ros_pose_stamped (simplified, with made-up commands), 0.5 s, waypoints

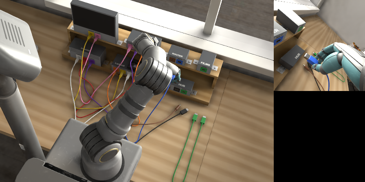R 492 -91 937, 9 -7 -99, -3 -100 7, 8, tips 13 29 104, 20 51 105, 6 48 104. Base. Camera -395 -268 2160, 53 19 -83, 39 -92 4
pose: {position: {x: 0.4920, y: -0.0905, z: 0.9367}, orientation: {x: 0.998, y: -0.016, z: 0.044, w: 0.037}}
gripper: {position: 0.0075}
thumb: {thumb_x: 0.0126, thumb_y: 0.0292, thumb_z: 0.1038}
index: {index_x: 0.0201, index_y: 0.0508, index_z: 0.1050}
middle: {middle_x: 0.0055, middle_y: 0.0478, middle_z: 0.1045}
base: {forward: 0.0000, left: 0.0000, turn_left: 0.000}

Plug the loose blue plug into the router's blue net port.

pose: {position: {x: 0.5383, y: -0.0889, z: 0.9201}, orientation: {x: 0.998, y: -0.015, z: 0.045, w: 0.037}}
gripper: {position: 0.0000}
thumb: {thumb_x: 0.0148, thumb_y: 0.0482, thumb_z: 0.0961}
index: {index_x: 0.0183, index_y: 0.0403, index_z: 0.1011}
middle: {middle_x: 0.0047, middle_y: 0.0391, middle_z: 0.1003}
base: {forward: -0.0001, left: 0.0000, turn_left: 0.000}
